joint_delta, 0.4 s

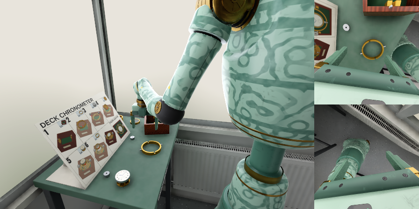R joints -10 2 -15 121 55 -142 54, 263 -171 160, 1 0 -100, 28 -96 0, 110. L joints -1 23 11 95 63 -120 11, 325 419 117, -1 0 -100, -37 -93 0, 110. Torso joints 585. Base. Camera -397 492 517, 92 -18 -36, -20 -98 -2

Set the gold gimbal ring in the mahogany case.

R500501499500499502500500 L423507453504445632344500 B500500500
